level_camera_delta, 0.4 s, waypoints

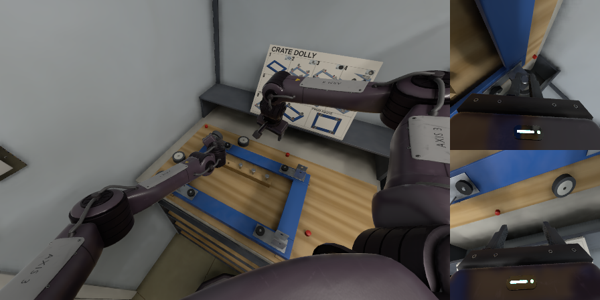R 204 494 552, 22 89 39, -77 -8 63, 76. L -56 562 575, -12 47 88, -59 -74 32, 16. Base. Camera 643, 0 74 67, 100 0 0

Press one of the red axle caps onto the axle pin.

R584521483517513474500 L501500501500500500484 B500500500
